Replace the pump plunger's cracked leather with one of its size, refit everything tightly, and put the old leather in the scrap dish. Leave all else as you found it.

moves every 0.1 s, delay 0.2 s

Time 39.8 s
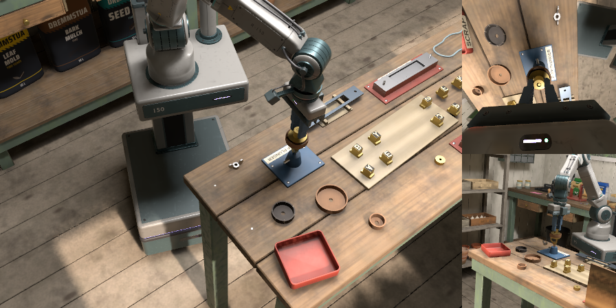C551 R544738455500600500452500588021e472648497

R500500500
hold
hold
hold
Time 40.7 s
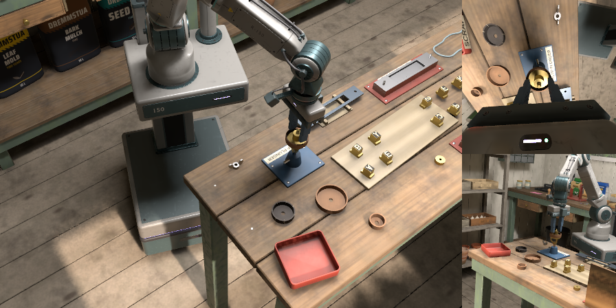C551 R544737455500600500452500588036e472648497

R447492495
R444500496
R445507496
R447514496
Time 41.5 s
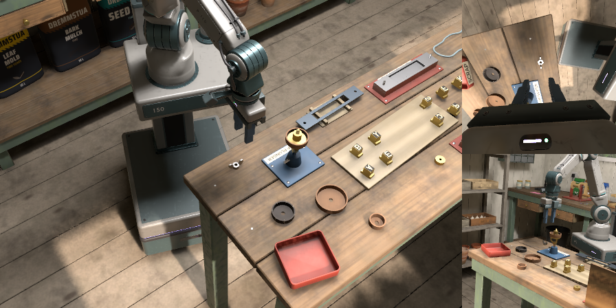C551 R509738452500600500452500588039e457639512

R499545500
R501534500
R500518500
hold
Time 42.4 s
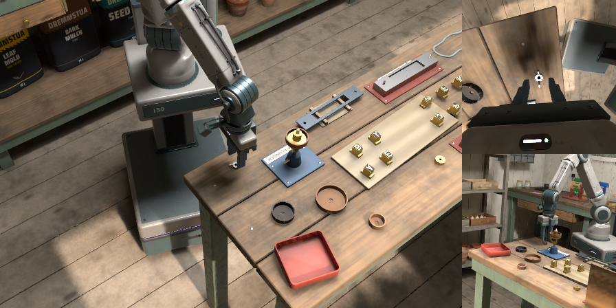C551 R506760452500600500452500588039e456645499

R499518499
R499514500
R499508501
hold
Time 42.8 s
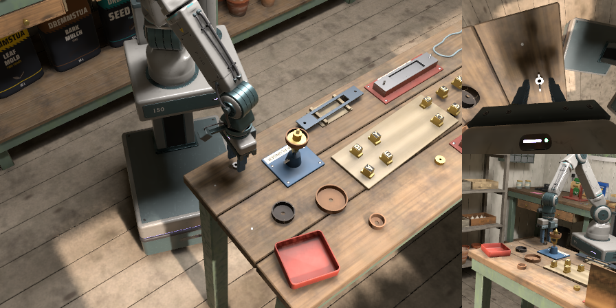C551 R506765452500600500452500588039e457647496

hold
R500499500500500500461
hold
hold
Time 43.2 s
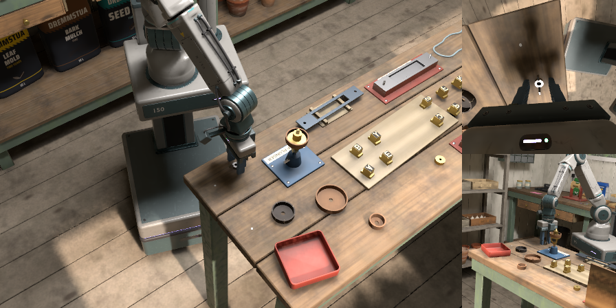C551 R506767452500600500452500588039e457648495

hold
hold
hold
R500486500
R500471500
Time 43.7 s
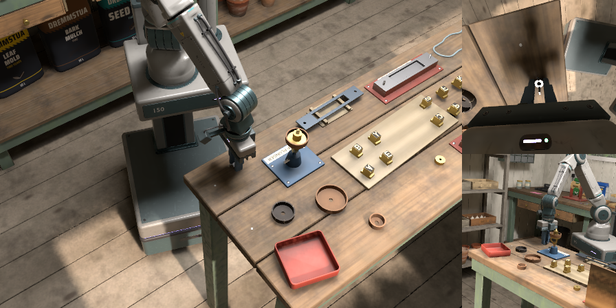C551 R506767452500600500452500588017e457648495

R500455500
R500448501
R502443500
R507444501
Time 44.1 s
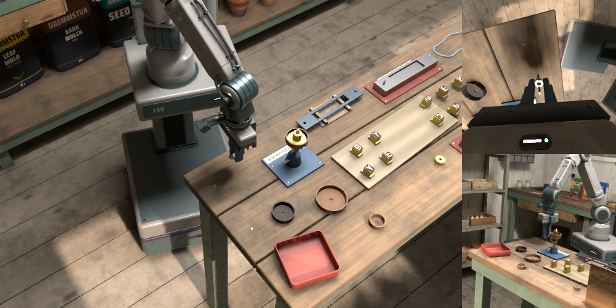C551 R506754452500600500452500588017e456644501

R521452502
R537463503
R550477504
R555488504
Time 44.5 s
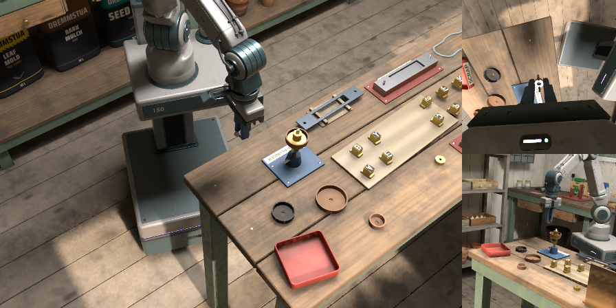C551 R511733452500600500452500588017e456639513

R557496504
R555499504
R545504504
R531509503
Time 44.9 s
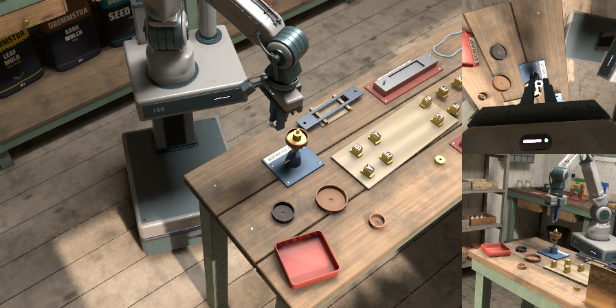C551 R533728454500600500452499588017e464642505

R515508501
R505503500
R500500500
hold
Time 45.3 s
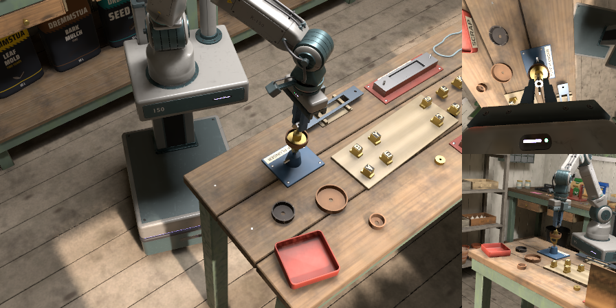C551 R544731455500600500452499588017e471647499

hold
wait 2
R499503500
R499506500
R499509500
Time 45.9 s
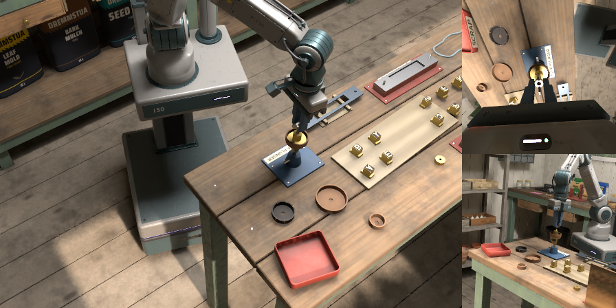C551 R544731455500600500452500588017e471647499

R500509500
R500507500
hold
hold
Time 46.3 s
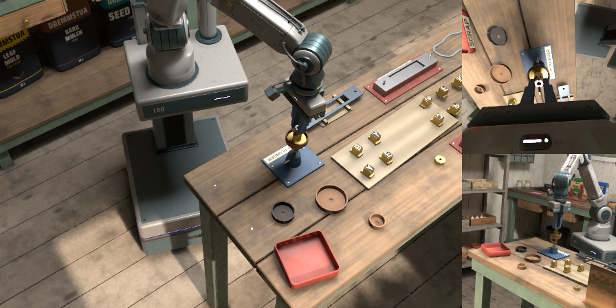C551 R544734455500600500452500588017e472647498

R500502500
R500504500499504500500
R500504500499523500500
R500504500500544499500
R500504500500556499500
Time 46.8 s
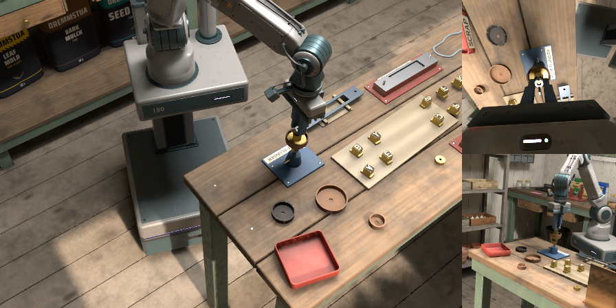C551 R544735455500600500452500588017e472647498

R500504500500559500500
R500504500500560500500e508498508
R500503500500556500500e506498507
R500501500500537500500
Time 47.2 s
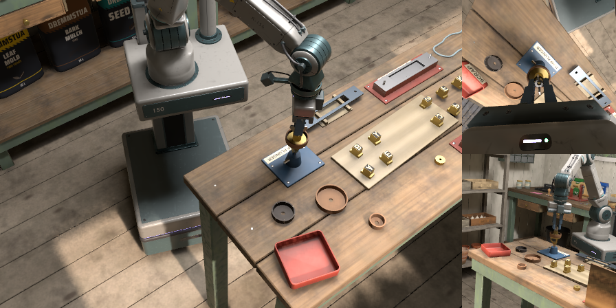C551 R544735455500600500519500598017e475646502

R500498500500516500500
hold
hold
R500499500
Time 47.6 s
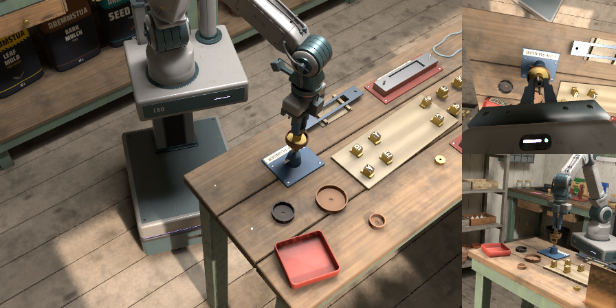C551 R544735455500600500565500576017e477645504

R500500500500501500529
R500501500
hold
hold
R500499499
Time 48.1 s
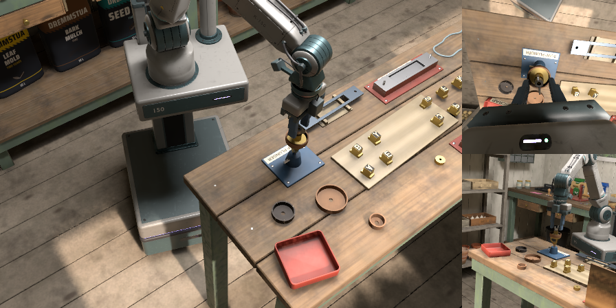C551 R544735455500600500567500574046e477645504

R501497495
R502494490
R502495484
R501498479
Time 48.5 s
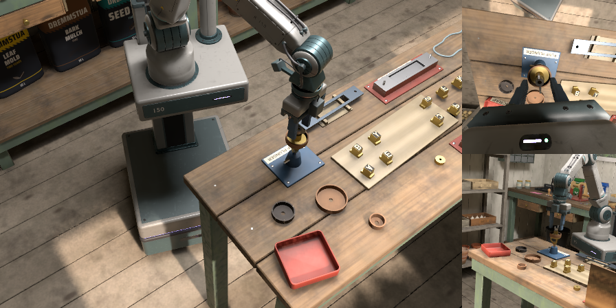C551 R544734454500600500567500574046e477645504

R497500477
R492500479
R484500487
R478500495
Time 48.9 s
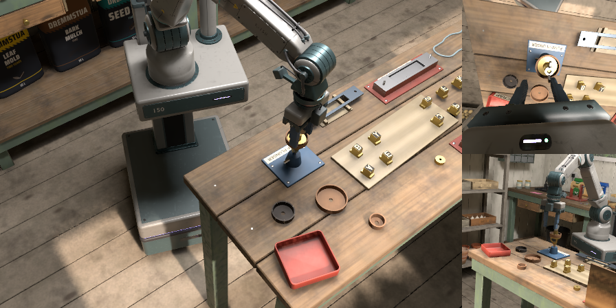C551 R544733446500600501567500575047e478648500

R478500504
R483500511
R489500519
R494500524
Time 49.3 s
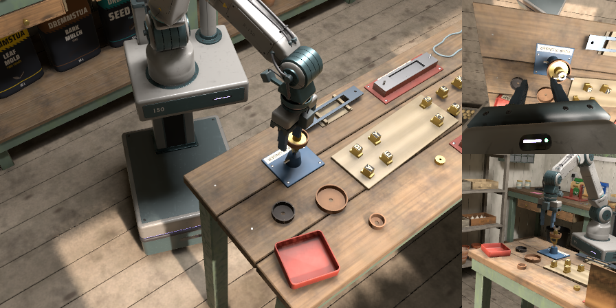C551 R537733445500600500567500574046e475647500

R500500525
R507500520
R514500512
R520500505
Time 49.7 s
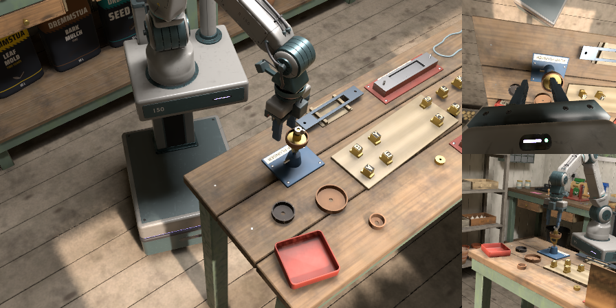C551 R535733453500600500567500574045e472643507

R521500497
R518500490
R513500481
R507500475
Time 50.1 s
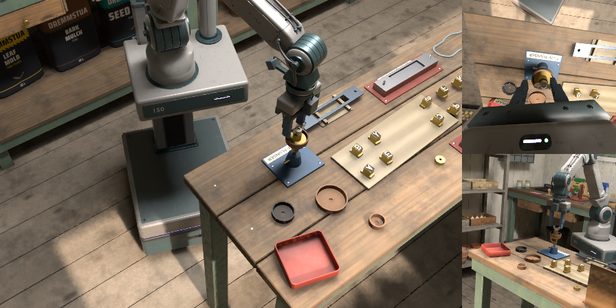C551 R542734455499600500567500574046e475644506

R500500475
R493500480
R485500487
R479501495
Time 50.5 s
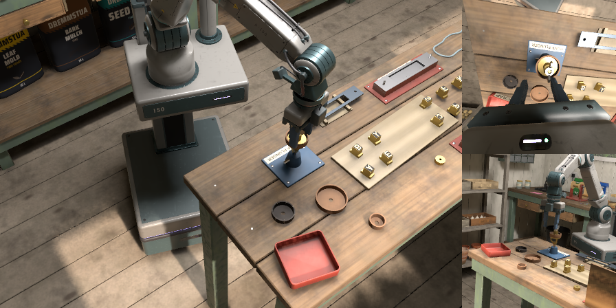C551 R544734447500600501567500575047e478648500

R479500504
R483500511
R489500518
R493500524
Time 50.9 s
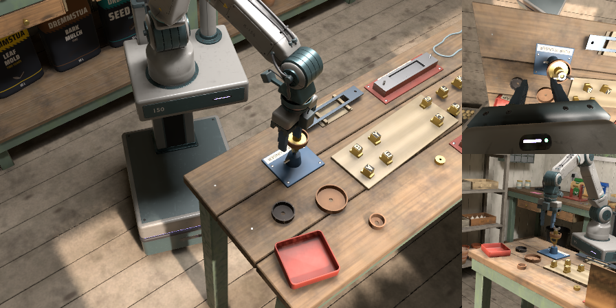C551 R537734445500600500567500574046e475647500

R499500525
R506500521
R515500513
R521500505
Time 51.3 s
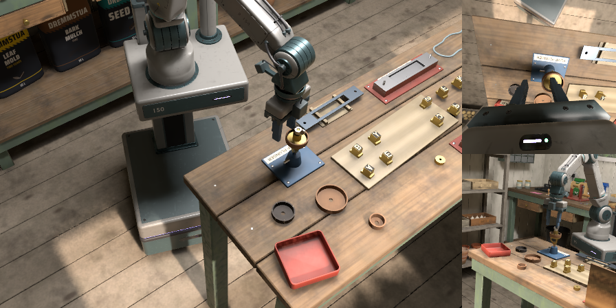C551 R535734453500600500567500574045e472643507

R521500496
R517500489
R512500482
R507500476e504512481
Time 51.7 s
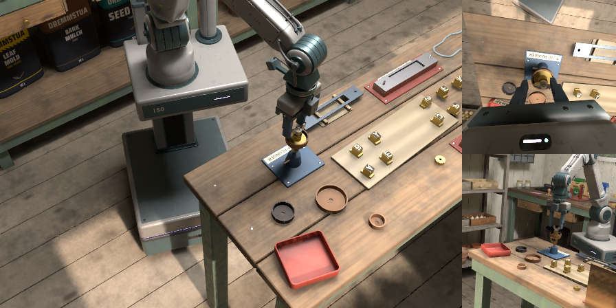C551 R542734454499600500567500574046e475644506

R500500475
R493500479
R486500488
R480500496
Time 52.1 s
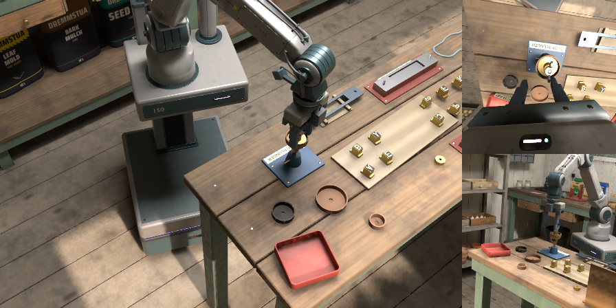C551 R544734446500600501566500575047e478648499

R479500504
R482500510
R488501518
R493501524
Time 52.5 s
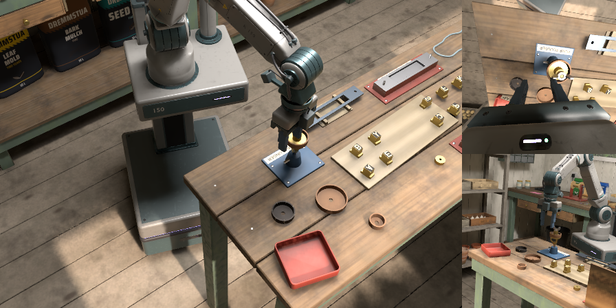C551 R538734445500600500567500574046e474647500

R500500525
R507499521
R514500513
R520500505
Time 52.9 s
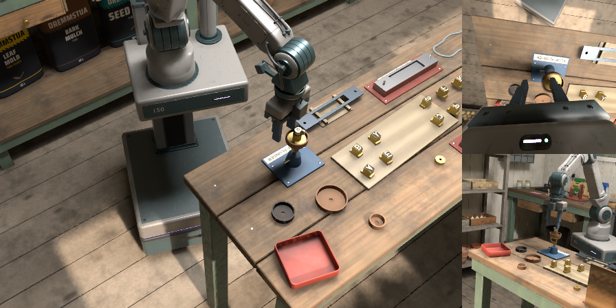C551 R535734453500600500567500574045e472643506

R521500496
R518500489
R512500481
R507500476
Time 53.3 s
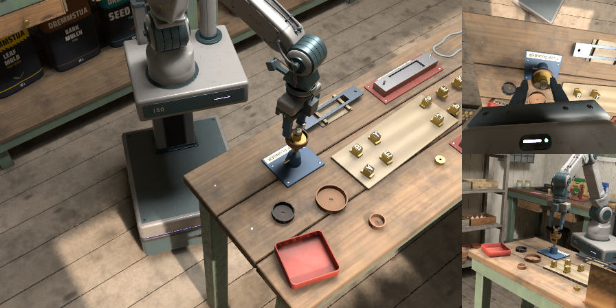C551 R542734455499600500567500574046e475644505

R500500475
R493500480
R485500487
R479500495
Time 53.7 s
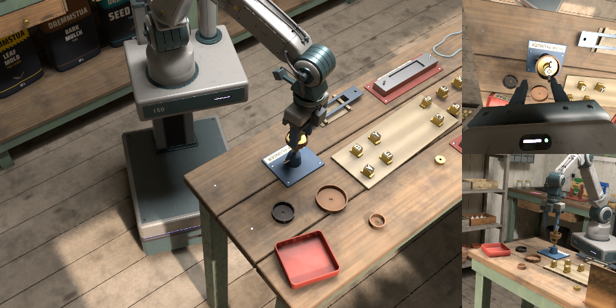C551 R544734446500600501566500575047e478648499

R479500504
R482500511
R488500518
R492499523
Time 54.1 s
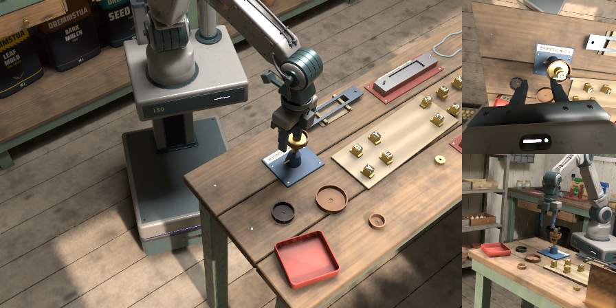C551 R537734445500600500567500574046e475647500

R496493518
R501487508
R509487503
R517492505
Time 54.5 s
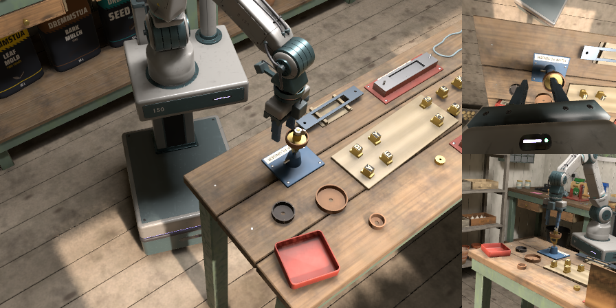C551 R534733452500600500567500574046e472643506

R524498508
R525501507
R516502505
R506501502
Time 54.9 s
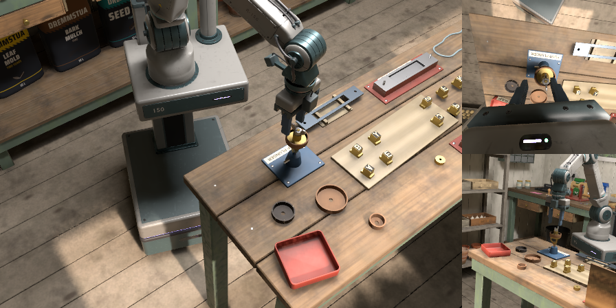C551 R541730454500600500567500574046e474643507

hold
hold
hold
R500507500
R500514500
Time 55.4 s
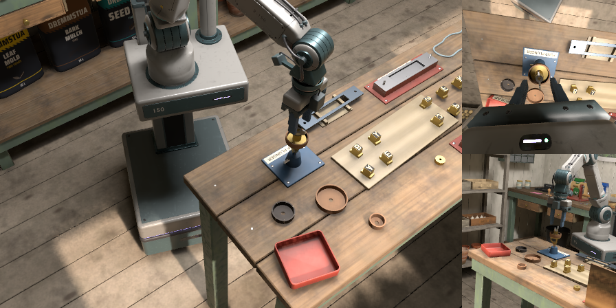C551 R544730455500600500567500574046e476644505

R500517500
R500513500
hold
R500502500
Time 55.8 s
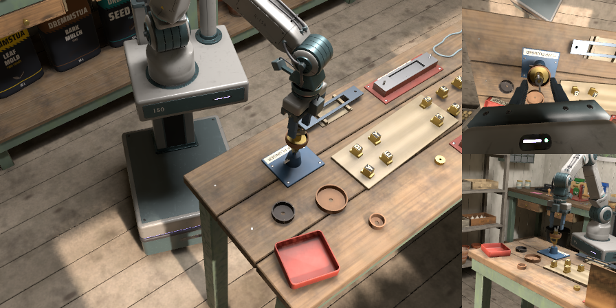C551 R544735455500600500567500574046e477645504

hold
R500500500500500500460
R500500500500500500460
R500500500500500500460
R499500500500499500482
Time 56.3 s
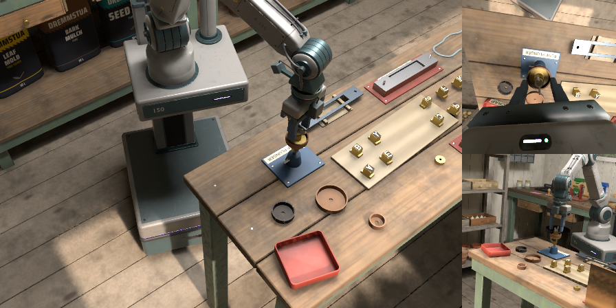C551 R544737455500600500567500574046e477646504

hold
hold
hold
hold
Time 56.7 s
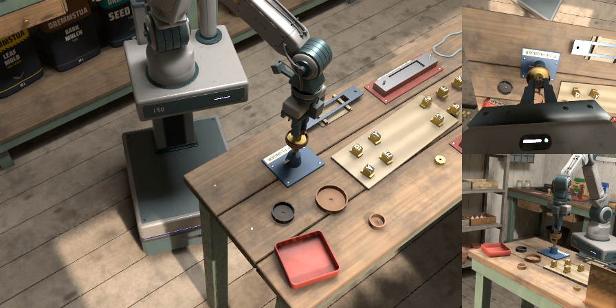C551 R544737455500600500566500575017e477646504

R499500500499522500500
R499500500499543500500
R500500500499555499500
R500500500500555499500e505499505
R500499500500555499500
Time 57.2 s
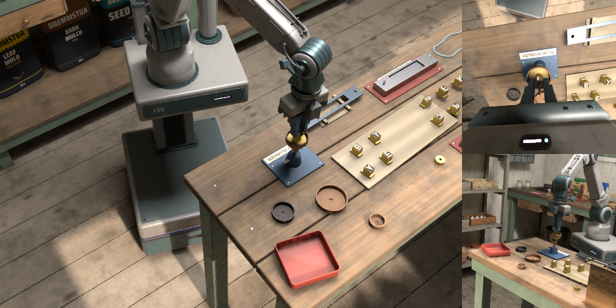C551 R544737455500600500589500546017e478645505

R500499500500555500500
R500499500500555500500
R500499500499555500500
R501499500499555499500
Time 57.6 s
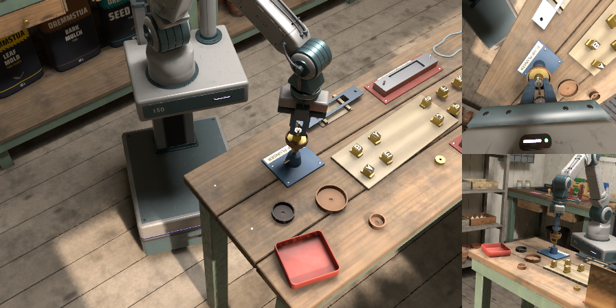C551 R544737455500600500598500482017e481645508

R501499500499555499500
R501499500500555499500
R501499499500555499500
R501499499499555500500
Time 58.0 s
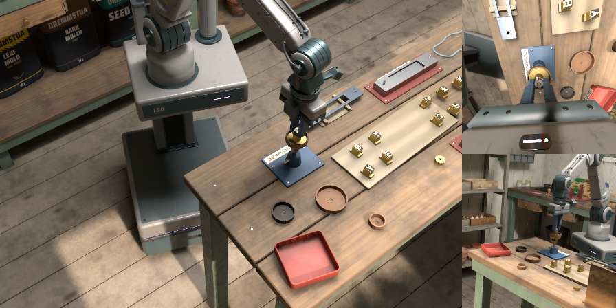C551 R544737455500600500551500414017e483644511

R500499499499555500500
R500500499499556500500
R500500499499553500500
R500500499500536500500
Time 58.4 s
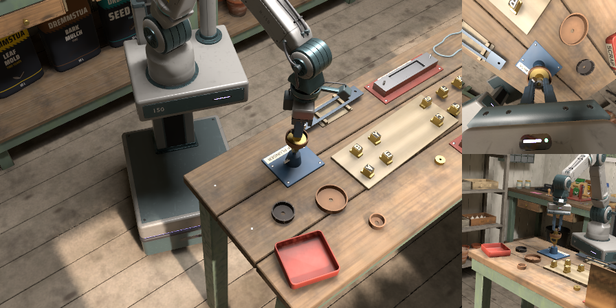C551 R544737455500600500479500402017e486644513

R500500499500517500500
hold
hold
R500500499500497500500
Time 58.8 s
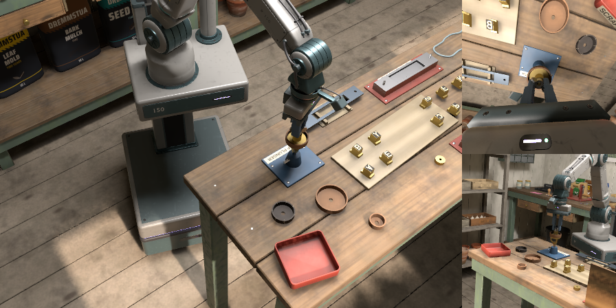C551 R544737455500600500445500417018e488644515

R500500499500490500532
R500500499500490500500
R500500500
hold
hold
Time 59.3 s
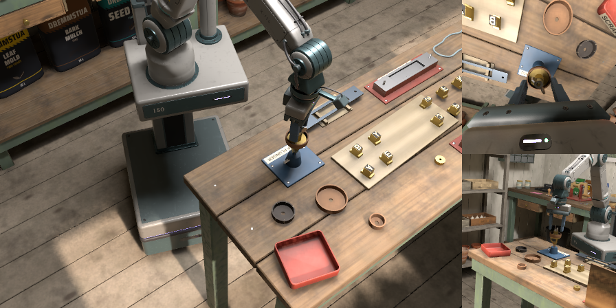C551 R544737455500600500453500412050e488644515

hold
R500487500500499500500
R499475496500497500514
R495472481501489502500
R490482464502481505520
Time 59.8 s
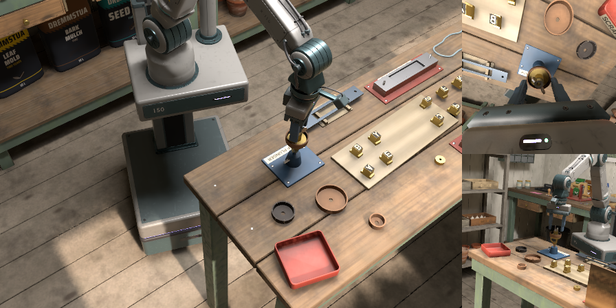C551 R544735455500600500454500411050e487644515

R488495451502476507500
R487505448502475507500
R488517450501474507500e510526461
R489529455500474507500
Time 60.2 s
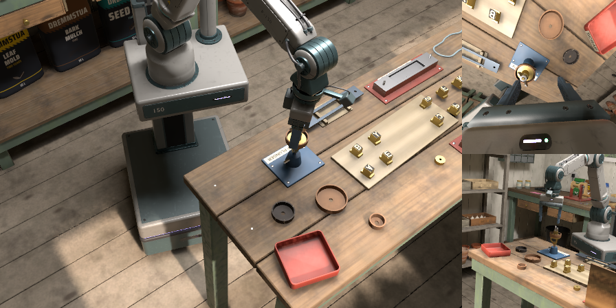C551 R541727443494600501474500403077e489647508

R491540463500474506500
R493545470499474506500
R494549475498475506500
R495548479498476506500
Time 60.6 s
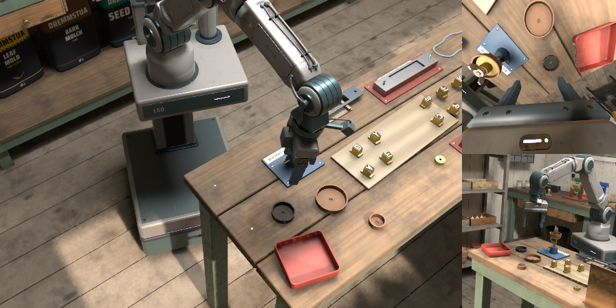C551 R537736426486599499506500400077e493658494

R496541486498482504500
R498531492499489503500
R499517497499496501500
hold
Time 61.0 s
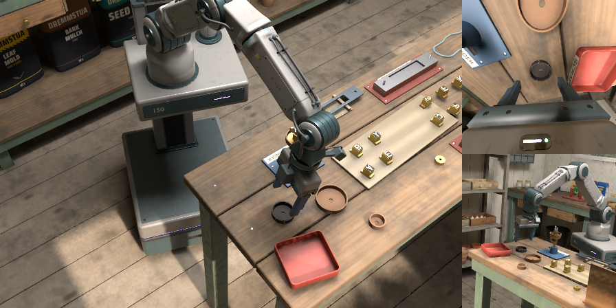C551 R535755417479597492539500408077e497666487

R500500500
hold
hold
hold
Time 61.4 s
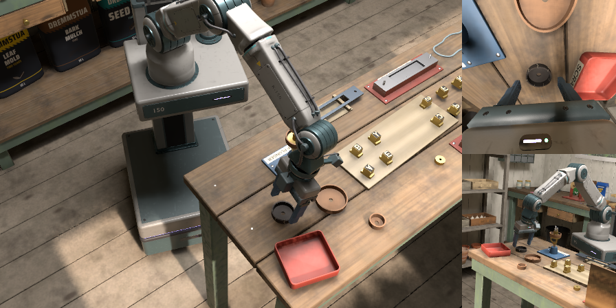C551 R535761415478597489544500410077e498667486

R500507500
R499513500
R499516500
R499512500
R500507500
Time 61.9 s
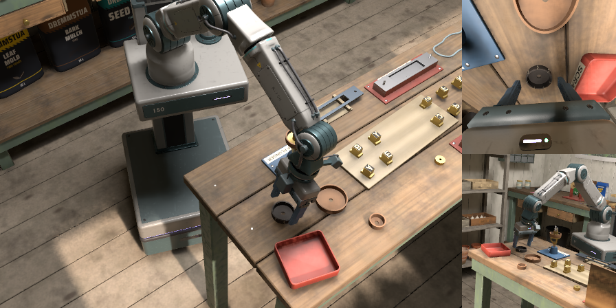C551 R535764416478597489544500410077e499668486

hold
hold
R500500500500500500475
hold
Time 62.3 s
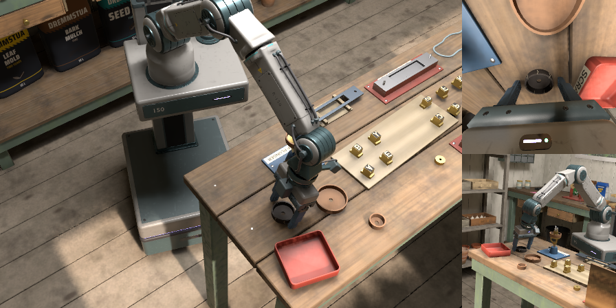C551 R534767415478597489544500410077e499670485

hold
hold
hold
hold
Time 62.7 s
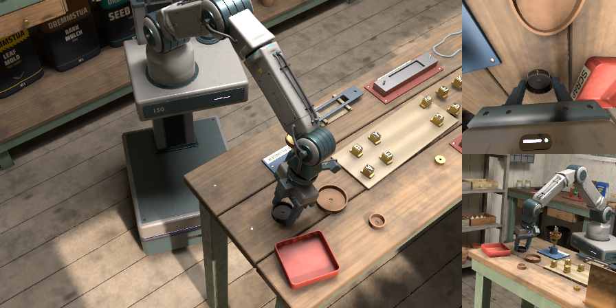C551 R535767415478597489544500410056e499670485

R499487499500499500500
R500474496500496500500
R505465484500481500500
R510468470500465500500
R514478455500456500500
